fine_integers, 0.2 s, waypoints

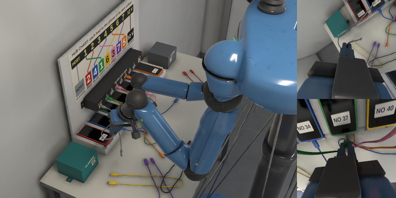R 532 -104 834, 7 0 -100, 1 -100 0, 11. L 468 203 1055, 47 -1 -88, -63 -71 -32, 3. Base. Camera -89 1055 2106, 33 -68 -66, -90 -44 1
53181,-10362,83413,31371,90,1161,1127,46798,20275,105452,-26748,11069,-6701,344,0,0,0

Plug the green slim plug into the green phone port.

54343,-10462,83413,31368,56,1209,0,46769,20293,105418,-26904,11040,-6684,503,75,8,3
